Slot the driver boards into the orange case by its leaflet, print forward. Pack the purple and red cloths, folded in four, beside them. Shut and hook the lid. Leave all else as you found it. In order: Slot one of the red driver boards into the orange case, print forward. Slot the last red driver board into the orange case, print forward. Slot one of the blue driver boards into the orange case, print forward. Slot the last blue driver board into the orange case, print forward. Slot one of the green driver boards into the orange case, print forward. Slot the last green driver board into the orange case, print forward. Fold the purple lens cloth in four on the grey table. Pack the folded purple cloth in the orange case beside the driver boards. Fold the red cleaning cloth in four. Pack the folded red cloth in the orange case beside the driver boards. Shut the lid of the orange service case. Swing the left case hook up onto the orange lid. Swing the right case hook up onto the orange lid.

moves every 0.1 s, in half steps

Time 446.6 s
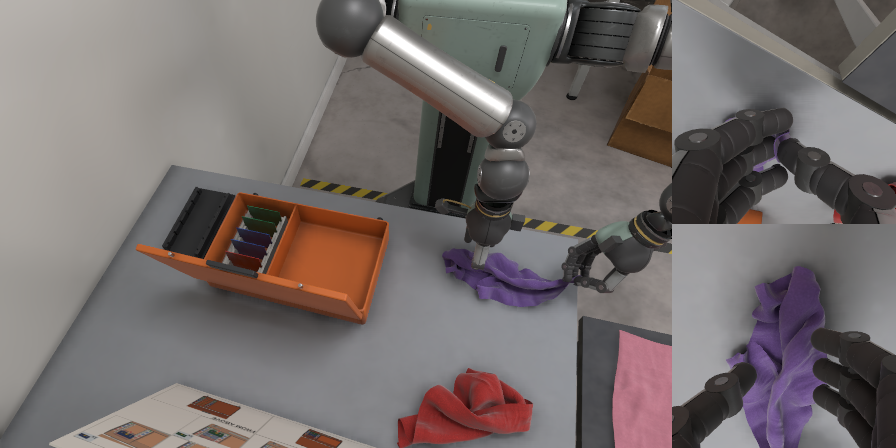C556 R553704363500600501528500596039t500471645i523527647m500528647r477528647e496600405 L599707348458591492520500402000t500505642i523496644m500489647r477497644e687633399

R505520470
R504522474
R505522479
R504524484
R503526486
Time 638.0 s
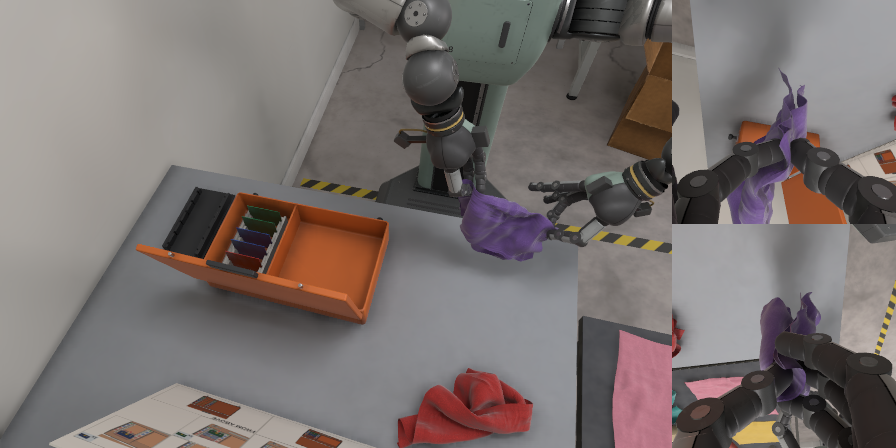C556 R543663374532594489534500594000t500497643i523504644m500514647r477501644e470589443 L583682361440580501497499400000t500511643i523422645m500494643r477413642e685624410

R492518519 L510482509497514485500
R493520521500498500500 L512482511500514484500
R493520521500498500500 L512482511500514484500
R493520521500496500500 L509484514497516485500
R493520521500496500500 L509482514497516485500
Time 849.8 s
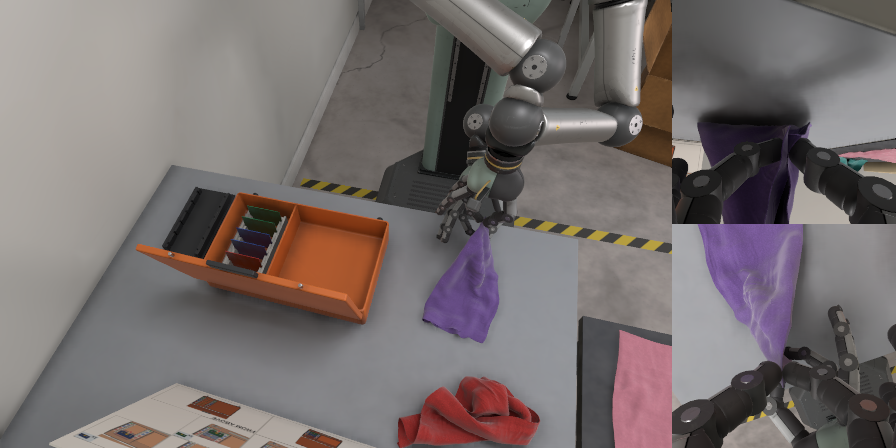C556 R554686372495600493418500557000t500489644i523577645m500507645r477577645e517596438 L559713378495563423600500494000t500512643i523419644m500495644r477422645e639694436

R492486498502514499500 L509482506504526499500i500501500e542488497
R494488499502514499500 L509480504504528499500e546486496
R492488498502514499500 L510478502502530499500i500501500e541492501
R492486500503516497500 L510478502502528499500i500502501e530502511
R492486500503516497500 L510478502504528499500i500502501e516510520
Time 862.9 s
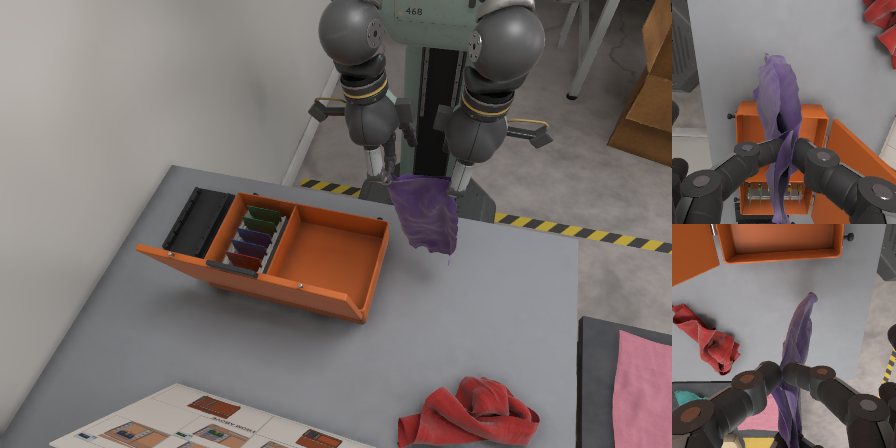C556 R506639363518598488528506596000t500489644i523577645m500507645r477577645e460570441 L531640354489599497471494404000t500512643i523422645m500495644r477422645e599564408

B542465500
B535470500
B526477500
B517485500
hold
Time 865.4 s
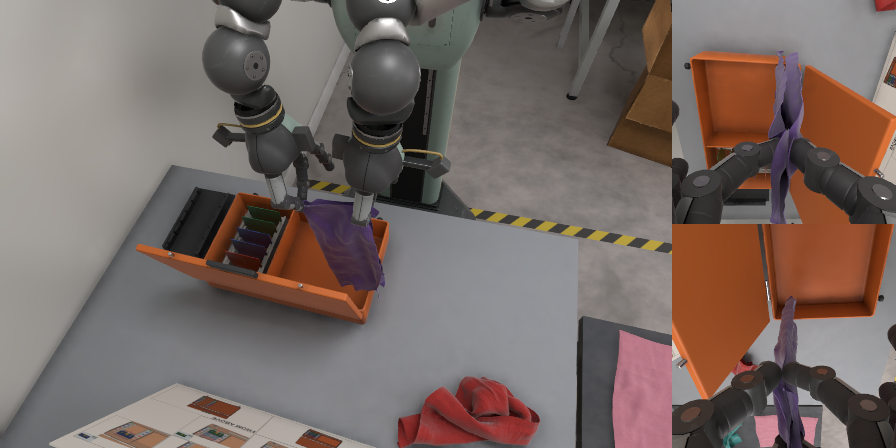C556 R473639355517598488528507596000t500489644i523577645m500507645r477577645e432570434 L499640346489599496472493404000t500512643i523422645m500495644r477422645e569565395

R462504514 L464504512
R468504513501500504500 L469504511
R473506510 L473506512498500500500
R477508509501500504500 L477508509
R482514508 L482514508500500498500
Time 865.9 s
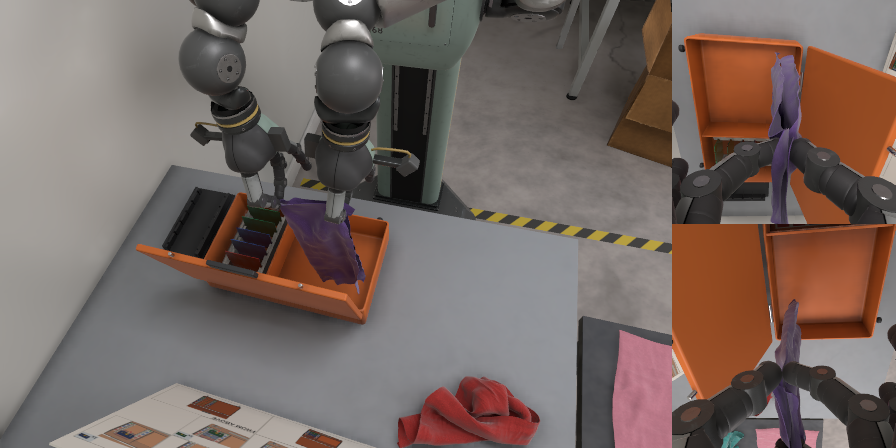C556 R464641357513599489528507596000t500489644i523577645m500507645r477577645e428570436 L490641348489599496472493404000t500512643i523422645m500495644r477422645e561566396

R486518507501502504500 L486520507500500498500
R488526506 L488526506
R493532504501500504500 L493530504498500500500
R497532505 L495530505
R499524504500500502500 L497526505
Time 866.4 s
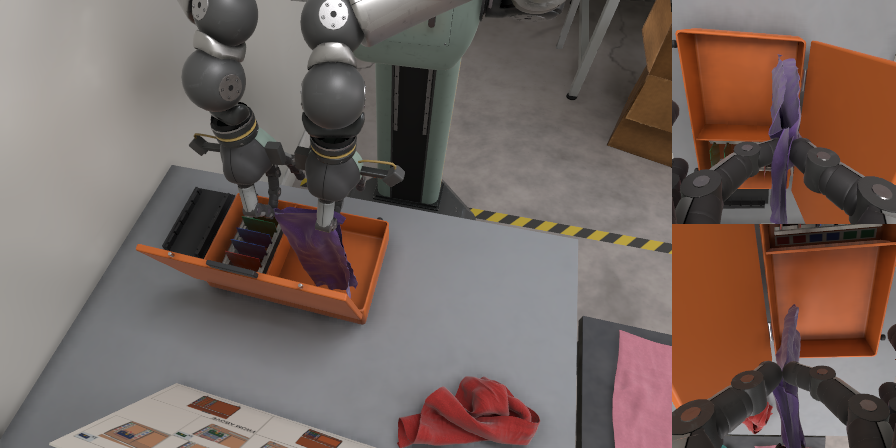C556 R461649358510599490528507596000t500489644i523577645m500507645r477577645e426573436 L486649349491599495472493404000t500512643i523422645m500495644r477422645e558570394

R499512504 L501514504500500500500
hold
hold
hold
hold
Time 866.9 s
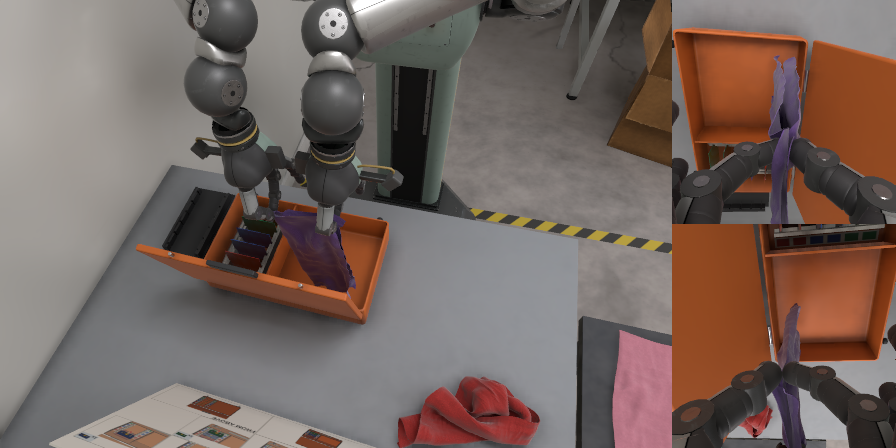C556 R461650358510599490528507596000t500489644i523577645m500507645r477577645e425574436 L486651349491599495472493404000t500512643i523422645m500495644r477422645e558571393

L502498500
R504500499 L504498499
hold
hold
hold
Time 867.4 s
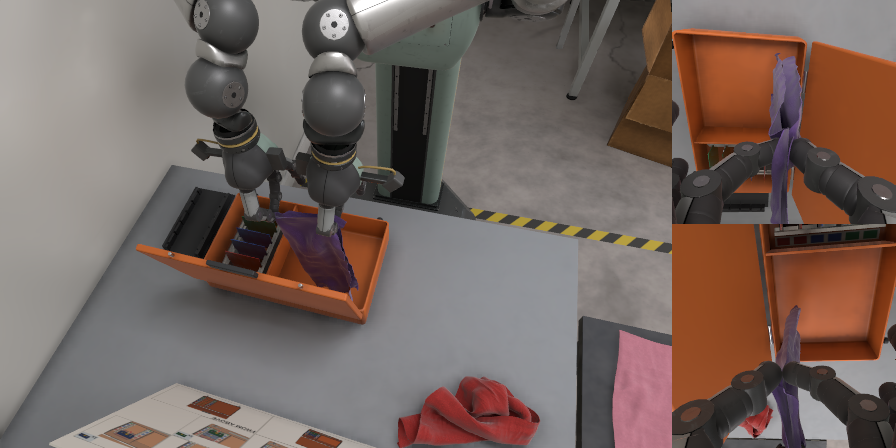C556 R461650358510599490528507596000t500489644i523577645m500507645r477577645e425574435 L487651349491599495472493404000t500512643i523422645m500495644r477422645e559571393

hold
hold
hold
R501498502
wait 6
L502504500
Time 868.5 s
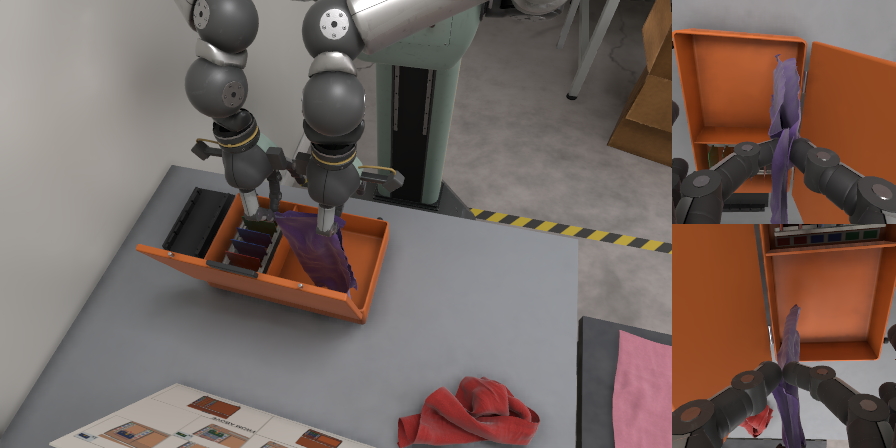C556 R461650358510599490528507596000t500489644i523577645m500507645r477577645e425574435 L486651349491599495472493404000t500512643i523422645m500495644r477422645e559571393

R502498500 L502508500
R500500498 L500512500
L500514500
L500514500
R502498500 L500510500
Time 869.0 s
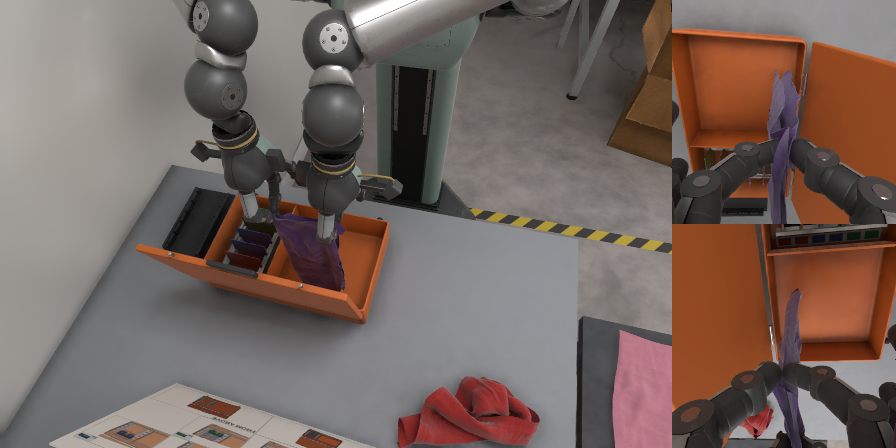C556 R461651357510599490528507596000t500489644i523577645m500507645r477577645e425574435 L486655348491599495472493404000t500512643i523422645m500495644r477422645e558573392

L501504502
hold
hold
hold
hold
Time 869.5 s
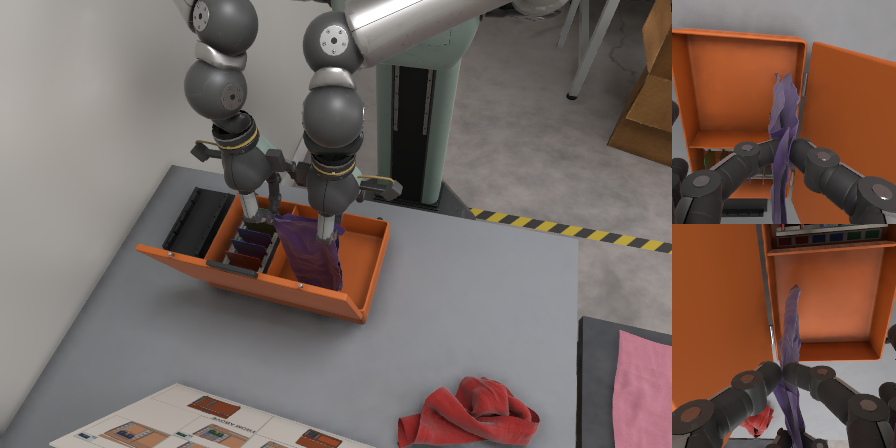C556 R461651357510599490528507596000t500489644i523577645m500507645r477577645e426574435 L486655348491599495472493404000t500512643i523422645m500495644r477422645e558573391

hold
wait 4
R501502502 L501502502
R501506502 L502508500
R503514503 L504514501
R504520501 L503520503
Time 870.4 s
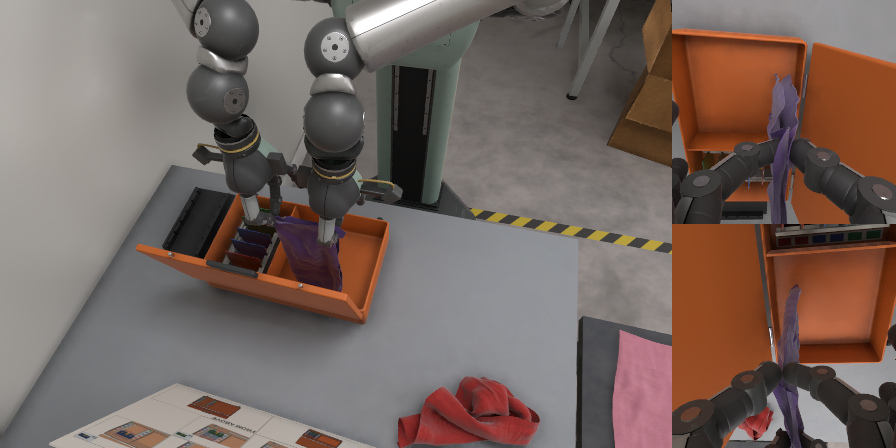C556 R461653357510599490528507596000t500489644i523577645m500507645r477577645e425575435 L486658348491599495471493404000t500512643i523422645m500495644r477422645e558574391

R504528501 L503528503500500498500
R503534505502500500500e500512490 L505534503
R505536514504500499500 L506536512504500499500
R508534520505500497500 L507534522506500499500
R508534527507500497500 L510532527506500499500
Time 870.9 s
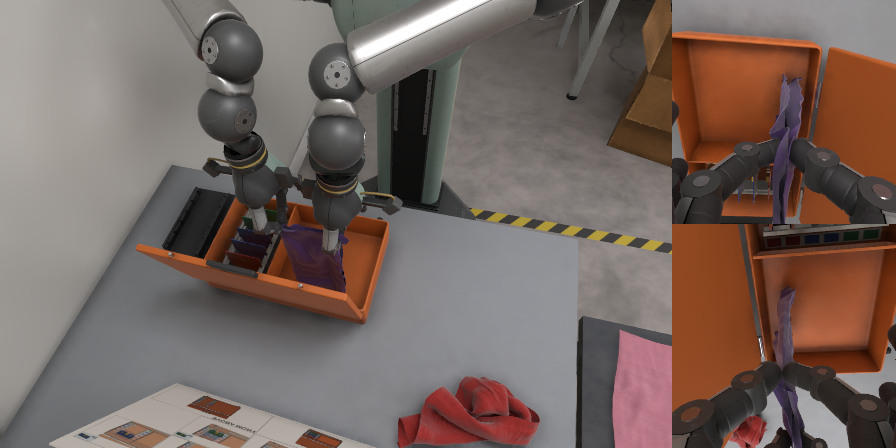C556 R462662360511599493528504596000t500489644i523577645m500507645r477577645e423579433 L487667351492600498471496404000t500512643i523422645m500495644r477422645e559578388

R509534531509500498500 L512532529507500497500
R512530529509500498500 L512530529509500498500e499510494
R511528531507500497500 L511528531509500498500e499510494
R511528533507500497500 L513528532509500498500
R511528533509500498500 L511528533509500498500
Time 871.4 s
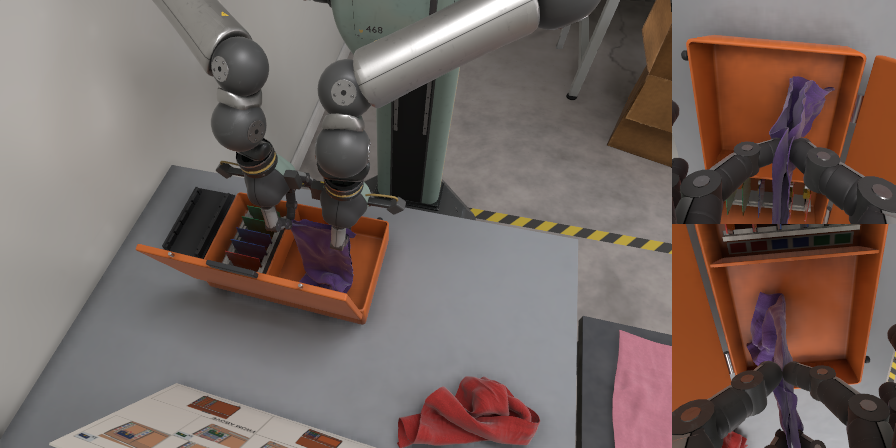C556 R464671368513599500528496596000t500489644i523577645m500507645r477577645e420583433 L490676359494600506471504404000t500512643i523422645m500495644r477422645e561581385

R513528532509500498500 L511528531507500497500
R513528532507500497500 L511528531507500497500
R511528531507500497500 L511528531507500497500
R511528531507500497500 L511528533507500497500
R511528531507500497500 L511528531509500498500
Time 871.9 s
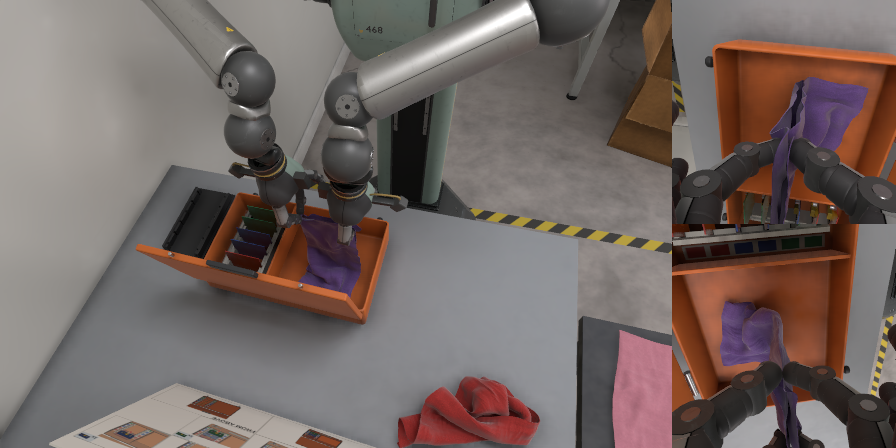C556 R467679376515599507528489595000t500489644i523577645m500507645r477577645e417587433 L492684368497599513472511405000t500512643i523422645m500495644r477422645e562585382

R511530533507500497500 L511528531509500498500
R511530531507500497500 L511528531506500499500
R511528531506500499500 L511528531504500499500
R511526531506500499500 L512528529504500499500
R510526529504500499500e497510497 L510524529504500499500
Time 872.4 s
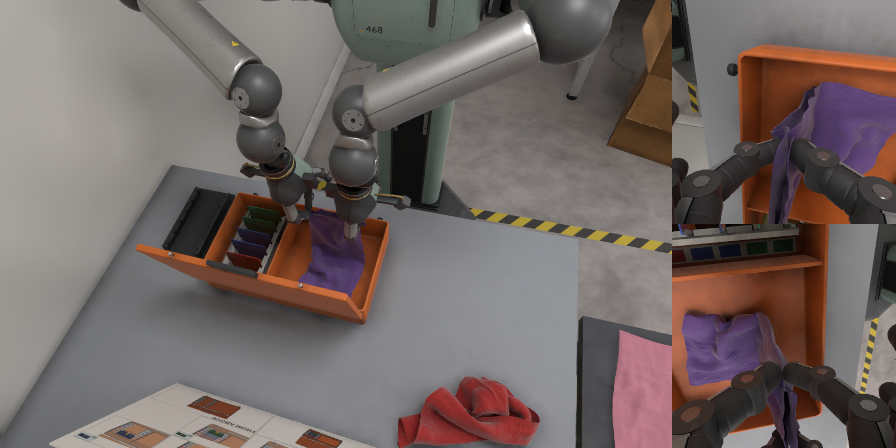C556 R469687385516598513528483595000t500489644i523577645m500507645r477577645e414592432 L494692375498598518472517406000t500512643i523422645m500495644r477422645e564590380

R509522525504500499500 L509522525504500499500
R508516520 L508516520
R505510514 L505510514
R504506509 L504506509502500500500
hold
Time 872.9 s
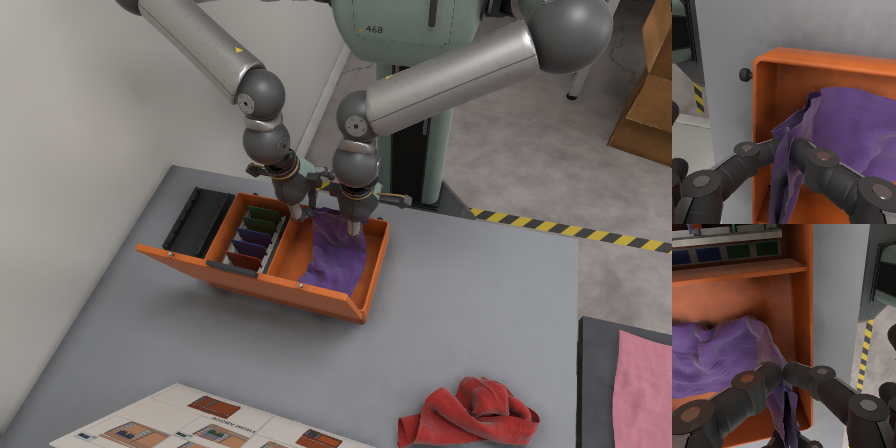C556 R470691388517598514528481594000t500489644i523577645m500507645r477577645e413593432 L495695379498598520472519406000t500512643i523422645m500495644r477422645e565593378

hold
hold
hold
R500500498 L500498498
R499502496502500499500 L499500496500500498500
R498504489 L498502489
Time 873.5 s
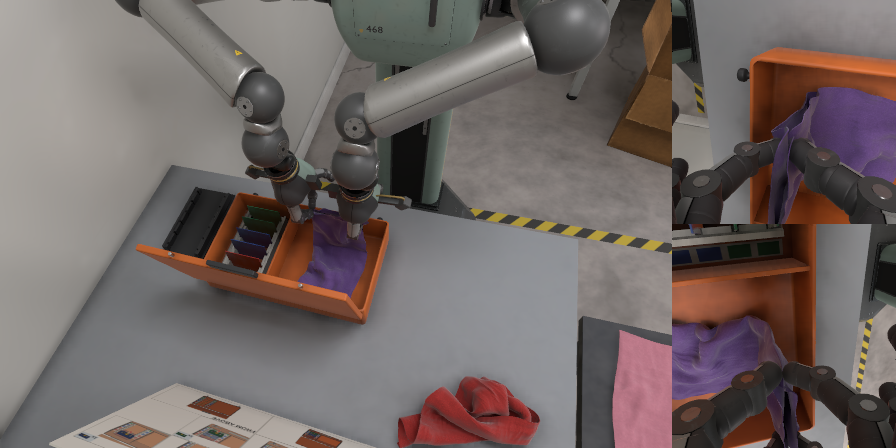C556 R470691387517597515528480594000t500489644i523577645m500507645r477577645e413594432 L495696378499598521472520406000t500512643i523422645m500495644r477422645e564593378

R496508483502500500500 L498502483501500496500
R493510476 L496504474
R492512472 L493506470
R493512470501500502500 L491508469
R493514468 L491508469
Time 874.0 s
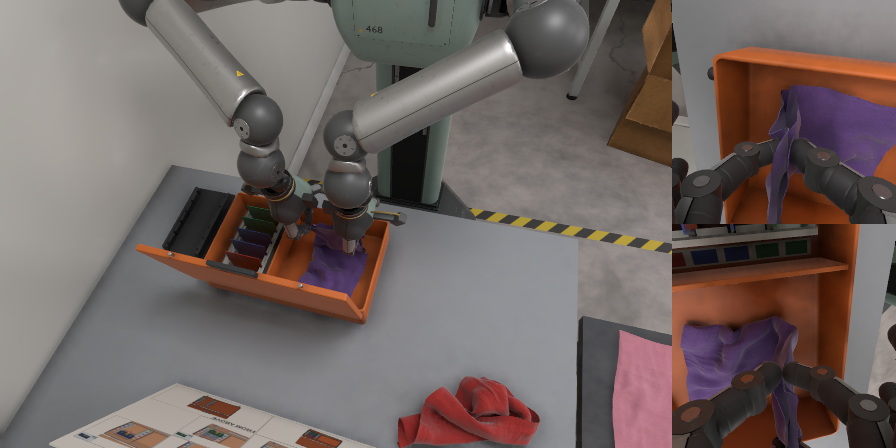C556 R468695379517597517528479594000t500489644i523577645m500507645r477577645e418596427 L493697370501598521473521406000t500512643i523422645m500495644r477422645e559595379

R493514470497500503500 L494510472498500501500
R490518471495500505500 L494514472495500503500
R492520473493500504500 L494518474491500502500
R493522476491498504500 L493522476489500502500
R493524476491500504500 L493524478489500504500
